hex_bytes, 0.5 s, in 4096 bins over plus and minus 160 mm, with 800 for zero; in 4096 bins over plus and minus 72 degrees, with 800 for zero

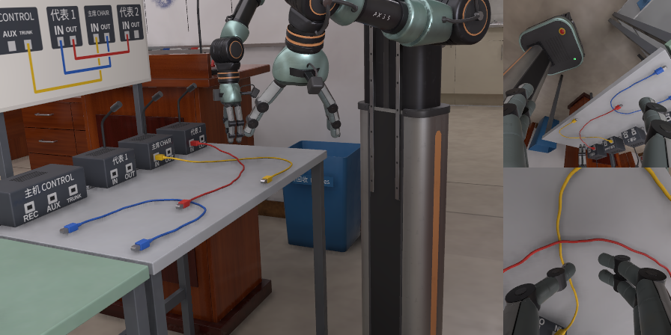R -72 331 1582, 0 100 -8, 30 -8 -95, 28, tips 0 -23 146, 12 22 147, -12 22 146. L 58 194 975, -13 93 34, -98 -7 -19, 126, tips 0 75 145, 12 -74 147, -12 -74 147. Base. Camera 1194, -1 26 97, 100 6 0

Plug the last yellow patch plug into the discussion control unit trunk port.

909E3F8D383D80C4E4C708008008008008008008008008008027FC7FE800800800000800800800800800800800800800800800800
